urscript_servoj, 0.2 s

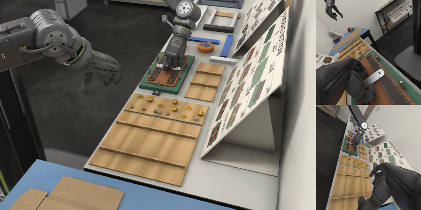R joints 113 70 -102 118 107 -57 -8, 457 -205 205, 0 1 -100, 57 82 1, 39, tips 13 4 97, 13 74 98, 5 37 63, -8 34 55, -18 33 50. L joints 86 54 -104 88 128 -62 -70, 479 211 21, -15 0 -99, 2 100 -1, 15, tips 14 -20 91, 14 -58 91, 6 -37 59, -8 -34 52, -18 -33 47. Torso joints 648. Base. Camera 794 -787 663, -27 75 -61, 95 32 -2
servoj([1.9749, 1.2229, -1.7878, 2.0659, 1.8590, -1.0034, -0.1444]) # right
rq_move(133) # right
set_thumb([0.013, 0.004, 0.097]) # right
set_index([0.013, 0.074, 0.098]) # right
set_middle([0.005, 0.037, 0.063]) # right
set_ring([-0.008, 0.034, 0.055]) # right
set_little([-0.018, 0.033, 0.050]) # right
servoj([1.4956, 0.9385, -1.8208, 1.5296, 2.2393, -1.0890, -1.2216]) # left
rq_move(208) # left
set_thumb([0.014, -0.020, 0.091]) # left
set_index([0.014, -0.058, 0.091]) # left
set_middle([0.006, -0.037, 0.059]) # left
set_ring([-0.008, -0.034, 0.052]) # left
set_little([-0.018, -0.033, 0.047]) # left
set_torso([0.648])
set_base([0.000, 0.000, 0.0000])

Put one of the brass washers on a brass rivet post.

rq_move(131) # right
set_thumb([0.013, 0.004, 0.096]) # right
set_little([-0.018, 0.033, 0.049]) # right
servoj([1.5133, 0.9628, -1.8249, 1.5820, 2.2172, -1.0355, -1.1441]) # left
set_middle([0.006, -0.037, 0.062]) # left
set_ring([-0.008, -0.034, 0.054]) # left
set_little([-0.018, -0.033, 0.048]) # left
set_base([0.000, 0.000, -0.0001])
